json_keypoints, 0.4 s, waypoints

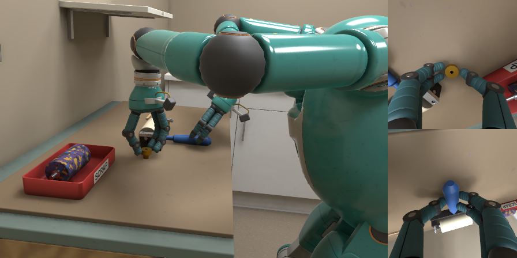R 398 93 35, 51 24 -82, -11 97 21, 18, tips 0 -19 145, 12 18 146, -12 14 145. L 494 235 38, -1 0 -100, 53 85 0, 29, tips 0 23 145, 12 -23 146, -12 -23 146. Base. Camera 254 934 309, 17 -94 -29, -98 -20 7
{"right": {"points": [336.3, 64.3, 133.7, 399.9, 74.4, 30.7, 395.6, 111.5, 38.8], "thumb": [0.0, -19.0, 145.0], "index": [11.5, 18.4, 146.3], "middle": [-11.5, 14.2, 144.6]}, "left": {"points": [494.8, 234.2, 158.4, 506.8, 255.4, 38.4, 480.9, 213.7, 38.5], "thumb": [0.0, 23.1, 144.9], "index": [11.5, -22.9, 146.3], "middle": [-11.5, -23.4, 146.0]}, "base": [0.0, 0.0, 0.000]}

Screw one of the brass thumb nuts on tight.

{"right": {"points": [336.2, 64.2, 133.5, 399.0, 81.4, 31.9, 396.3, 104.4, 37.0], "thumb": [0.0, -10.6, 142.4], "index": [11.5, 9.5, 143.3], "middle": [-11.5, 8.6, 142.6]}, "left": {"points": [494.7, 234.2, 157.0, 504.9, 252.4, 36.9, 482.7, 216.6, 37.0], "thumb": [0.0, 17.7, 145.0], "index": [11.5, -17.6, 146.0], "middle": [-11.5, -18.5, 146.4]}}
